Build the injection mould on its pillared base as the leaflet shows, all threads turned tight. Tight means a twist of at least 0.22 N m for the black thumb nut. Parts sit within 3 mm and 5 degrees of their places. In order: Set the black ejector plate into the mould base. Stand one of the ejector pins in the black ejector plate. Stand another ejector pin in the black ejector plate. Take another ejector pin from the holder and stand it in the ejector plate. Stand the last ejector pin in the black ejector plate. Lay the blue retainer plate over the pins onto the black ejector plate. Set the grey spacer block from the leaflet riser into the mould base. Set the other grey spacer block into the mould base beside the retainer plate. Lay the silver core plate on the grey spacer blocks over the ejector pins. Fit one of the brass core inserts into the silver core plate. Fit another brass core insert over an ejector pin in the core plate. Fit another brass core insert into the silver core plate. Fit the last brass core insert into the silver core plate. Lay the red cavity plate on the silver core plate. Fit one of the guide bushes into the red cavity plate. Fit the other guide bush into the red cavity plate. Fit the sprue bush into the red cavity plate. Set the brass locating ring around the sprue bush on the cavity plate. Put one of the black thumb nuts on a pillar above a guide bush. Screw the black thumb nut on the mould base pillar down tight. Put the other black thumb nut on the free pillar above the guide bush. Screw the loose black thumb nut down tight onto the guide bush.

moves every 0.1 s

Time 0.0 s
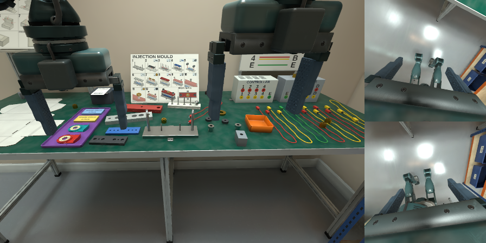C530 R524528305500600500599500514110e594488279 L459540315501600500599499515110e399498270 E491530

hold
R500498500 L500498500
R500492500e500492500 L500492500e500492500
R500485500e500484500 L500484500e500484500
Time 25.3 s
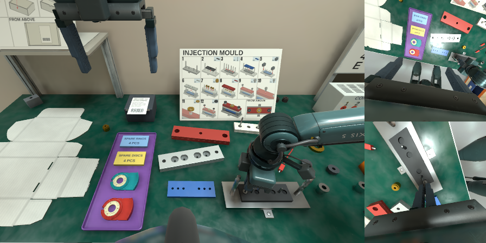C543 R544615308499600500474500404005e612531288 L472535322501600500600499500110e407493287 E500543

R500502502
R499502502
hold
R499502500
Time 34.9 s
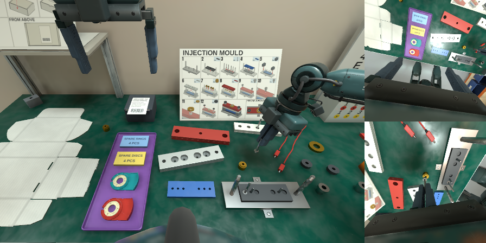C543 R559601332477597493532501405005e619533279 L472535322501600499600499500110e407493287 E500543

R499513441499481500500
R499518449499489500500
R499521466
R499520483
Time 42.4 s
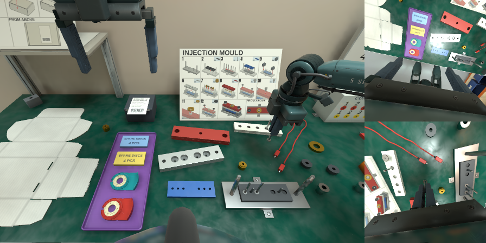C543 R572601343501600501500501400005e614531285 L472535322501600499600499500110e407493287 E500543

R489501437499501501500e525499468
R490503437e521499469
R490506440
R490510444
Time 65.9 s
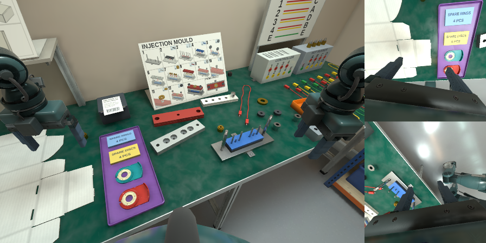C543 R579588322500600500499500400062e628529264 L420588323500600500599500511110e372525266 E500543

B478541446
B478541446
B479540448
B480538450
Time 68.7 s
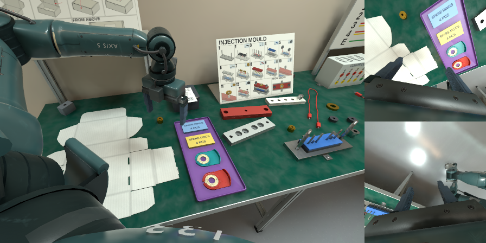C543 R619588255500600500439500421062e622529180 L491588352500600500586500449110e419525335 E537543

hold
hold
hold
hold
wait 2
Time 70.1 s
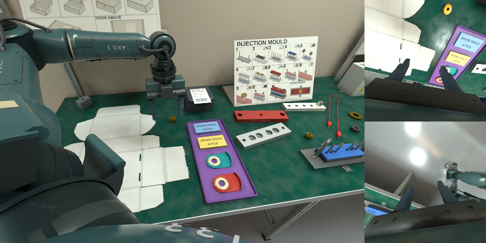C543 R620588249500600500435500424062e620529173 L488593357504599485596500528076e417531335 E540543

L487507507495463497500
L487508508495463496500
L485510509495465496500
L482510511496466496500
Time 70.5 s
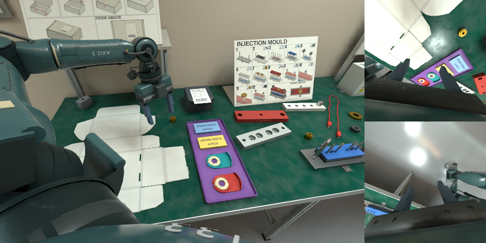C543 R620588249500600500435500424062e620529173 L483596359516597483573500569076e409535330 E540543

L473513517497467495500
L465516522498468495500
L460518525499467495500
L460518526499464494500e479518472
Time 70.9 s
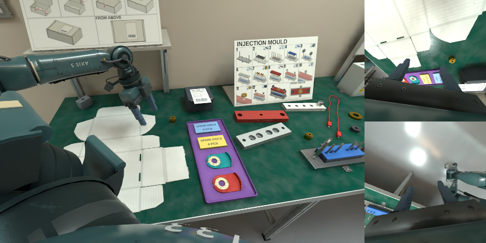C543 R620588249500600500435500424062e620529173 L469602369531595491527500596076e399542320 E540543

L460518525500463493500e481519472
L461517526501463494500e484515474
L460516527501463494500e487513476
L458515528502462494500
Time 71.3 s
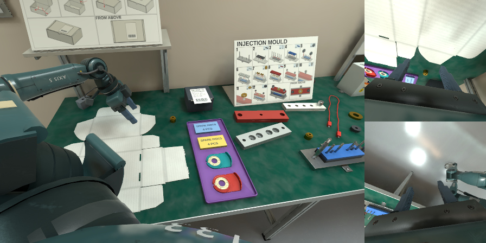C543 R620588249500600500435500424062e620529173 L452609380540591511473500596076e392548310 E540543

L455514529503463494500
L453512530504463495500e494508486
L454510530505464496500e495507487
L457508528506464497500e497505492
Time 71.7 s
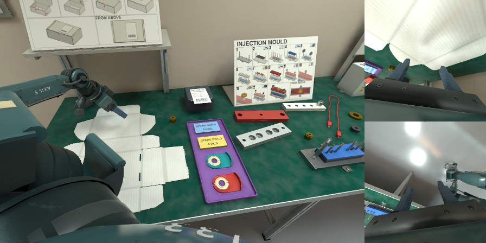C543 R620588249500600500435500424062e620529173 L433615392534587536427501569076e390552303 E540543

L461506524506464497500e497500493
L464504522506463498500e498497496
L466502521507462499500e500497501
L468500520507462499500e502499504
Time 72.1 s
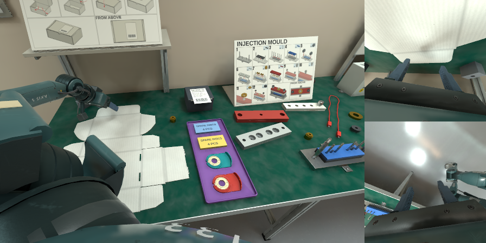C543 R620588249500600500435500424062e620529173 L417617402512582556402500522076e389551302 E540543

L467499518507463500500e504495510
L466498517507462501500e507487518
L466498517507462502500e512480528
L466497516507462503500e518479535
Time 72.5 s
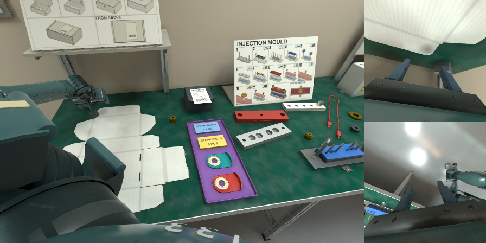C543 R620588249500600500435500424062e620529173 L403616409479576561405500468076e392547309 E540543

L465497516507462504500e524482539
L464497515506462505500
L462498516505464505500e539493543
Re501501500 L462498517504467505500e542504541
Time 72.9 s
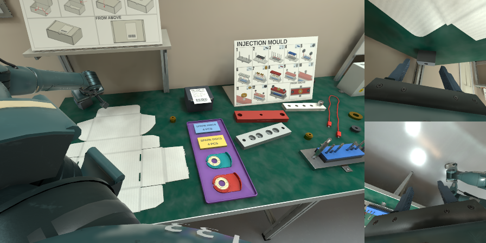C543 R620588249500600500435500424062e620529173 L388616416445569547435500424076e404541326 E540543

L467500515502479503500
L475504512
L486502508
hold
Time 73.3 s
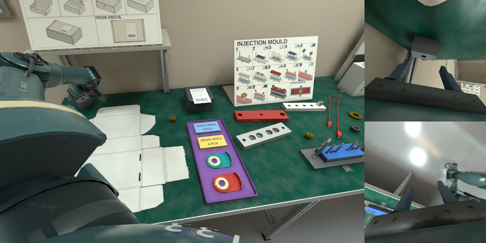C543 R620588249500600500435500424062e620529173 L377616421436567537450500413076e415545334 E540543

hold
hold
L500500500
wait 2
L507504501500499500500
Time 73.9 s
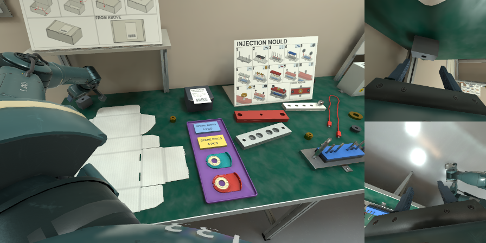C543 R620588249500600500435500424062e620529173 L377616421436567537450500414076e415545334 E540543

L512509502
L511515502
L504516501
L500510500
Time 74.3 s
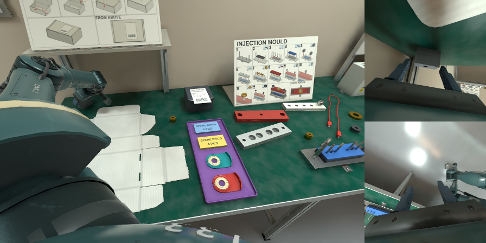C543 R620588249500600500435500424062e620529173 L380622422436567537450500413076e419547337 E540543

L500504500
hold
hold
L500500500500500501460
L500500500500500501460
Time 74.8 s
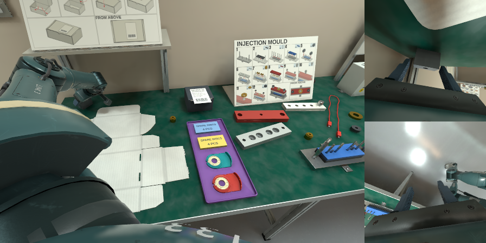C543 R620588249500600500435500424062e620529173 L380623422435567537450500413072e419548337 E540543

L500500500500500500460
L500500500500500500460
L500500500500500500490
L500500500500500500490
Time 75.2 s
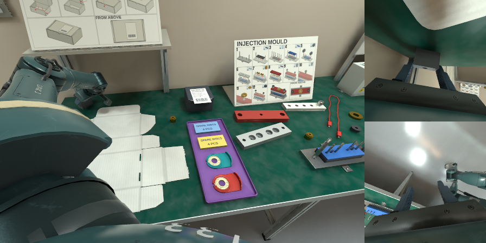C543 R620588249500600500435500424062e620529173 L380623422435567537451499413058e420548337 E540543

L500500500500500499490
hold
hold
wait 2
L505491499500503500500
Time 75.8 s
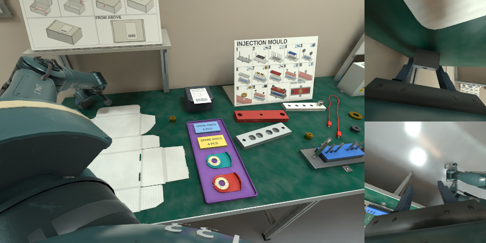C543 R620588249500600500435500424062e620529173 L380623422435567537451500413058e419548337 E540543

L513483497500508500500
L528483493500517500500
L543489490500525500500
L554494488500531500500
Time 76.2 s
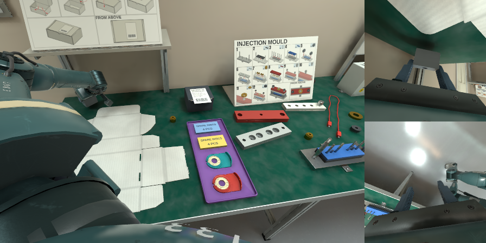C543 R620588249500600500435500424062e620529173 L391617419445567550432499426058e407542328 E540543

L559496487500535500500
L562497485500538499500
L564496482500539499500
L565495477500536500500
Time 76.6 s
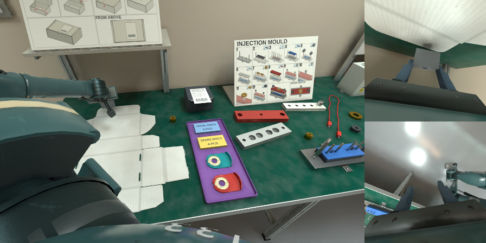C543 R620588249500600500435500424062e620529173 L416615413478567571405500470058e397541317 E540543

L566494472499532500500e489500482
L566493468499528500500e491502486
L565492465500524499500
L563491463500523500500
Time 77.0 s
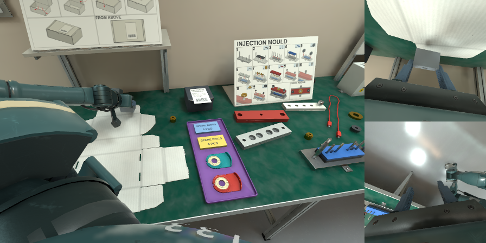C543 R620588249500600500435500424062e620529173 L443612400508567574401500511058e392541311 E540543

L561490462499523500500
L560490460499523500500
L560490458499523500500
L559489457500523500500
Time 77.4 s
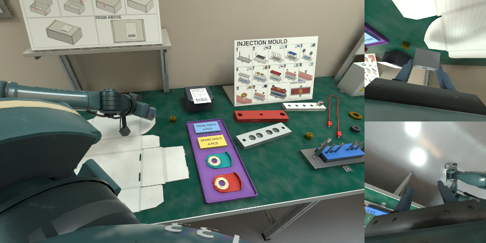C543 R620588249500600500435500424062e620529173 L468607383531567567409499542058e392540311 E540543

L558489456500521500500
L558489456499522500500
L558489455499526500500
L558489453500530499500
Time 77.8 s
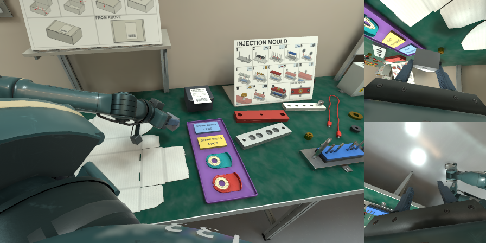C543 R620588249500600500435500424062e620529173 L492603364551568553428499570058e396540317 E540543

L557490452500534499500
L555490452500537499500
L553490452500538500500
L551489452500538500500e531500531
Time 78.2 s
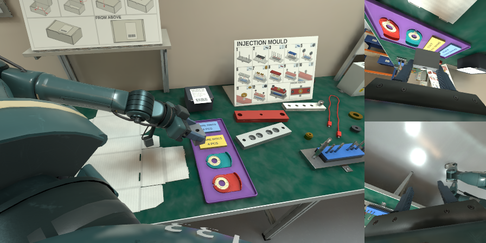C543 R620588249500600500435500424062e620529173 L515599344571568521472500596058e405541326 E540543

L550489453499538500500e539496534
L549489453500538499500e549494535
L548490452500538499500
L547490452500537500500
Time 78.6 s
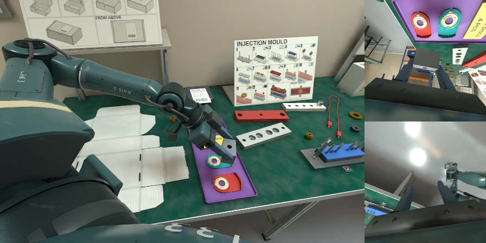C543 R620588249500600500435500424062e620530173 L536595323571567480527500596058e424539340 E540543

L547489453500535500500
L540491460500528499500
L529493470500519499500
L516496483500510499500
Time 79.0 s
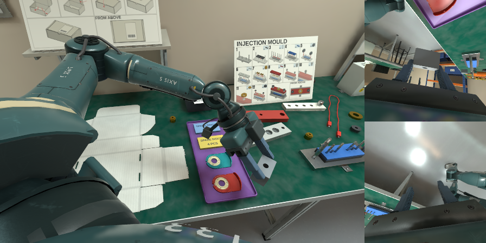C543 R620588249500600500435500424062e619529173 L552591307558567453563500578058e448541347 E540543

L506498494500504500500
hold
hold
hold
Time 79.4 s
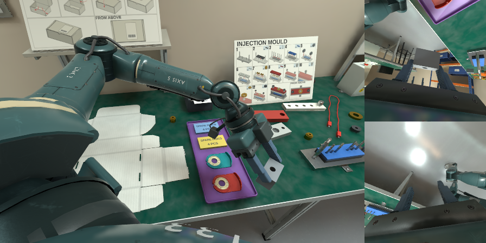C543 R620588249500600500435500424062e620529173 L554591305556567451566500575058e451541348 E540543

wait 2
B501498503
B503494509
B505490516
B507486522
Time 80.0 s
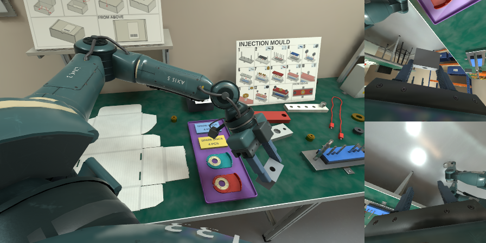C543 R620588249500600500435500424062e621530174 L554590305556567451566500575058e451541347 E540543

B509482527
B510478533
B512475538
B514473543
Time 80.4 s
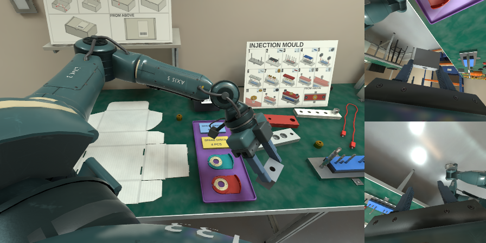C543 R620588249500600500435500424062e622529175 L554591305556567451566500575058e450541347 E540543

B516470547
B517468550
B518465554
B519464557
